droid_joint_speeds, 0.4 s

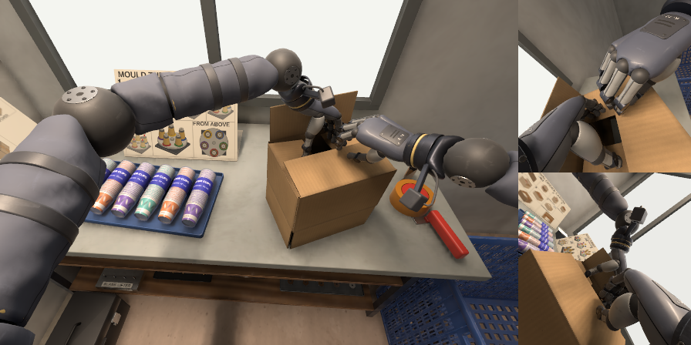R joints 76 69 -80 122 53 -23 18, 551 -165 1036, 53 23 -82, 50 69 52, 15, tips 15 34 123, 21 65 125, 4 64 125, -13 65 122, -28 67 109. L joints 94 7 -92 66 100 -54 4, 595 -118 1009, -14 -8 -99, -56 82 2, 84, tips 14 2 125, 21 -97 126, 4 -97 125, -13 -100 122, -27 -99 105. Torso joints 677. Base. Head 4 46. Camera 129 5 1390, 70 4 -72, 6 -100 0

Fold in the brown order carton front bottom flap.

[0.33, 0.05, -0.41, -0.06, 0.75, 0.15, -0.91, 0.71, 0.001, -0.013, 0.001, 0.000, 0.000, 0.000, 0.000, 0.000, 0.000, 0.000, 0.000, 0.000, 0.000, 0.000, 0.000, 0.00, 0.00, 0.00, 0.00, 0.00, 0.00, 0.00, 0.08, 0.000, 0.000, 0.000, -0.001, -0.003, 0.000, 0.000, 0.000, 0.000, 0.000, 0.000, 0.000, 0.000, 0.000, 0.000, 0.000, 0.000, 0.000, 0.000, 0.00, 0.00]
